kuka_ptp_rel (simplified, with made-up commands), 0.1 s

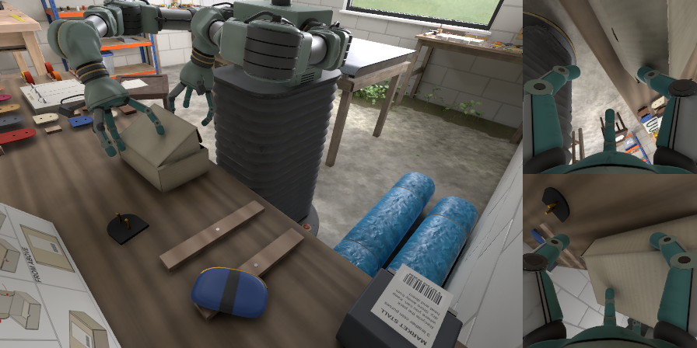R joints 95 14 -98 67 -80 79 -12, 573 49 898, -10 51 -85, -82 -53 -22, 125, tips 0 -70 147, 62 33 147, -61 35 147. L joints 98 21 -90 131 -130 96 85, 383 -7 902, 24 -23 -94, 97 5 24, 92, tips 0 52 146, 48 -27 147, -48 -27 147. Torso joints 261. Base. Camera 768 664 1242, -59 -55 -59, -71 70 6

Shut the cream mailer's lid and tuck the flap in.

R: GRIP(125.2)
L: GRIP(96.0)
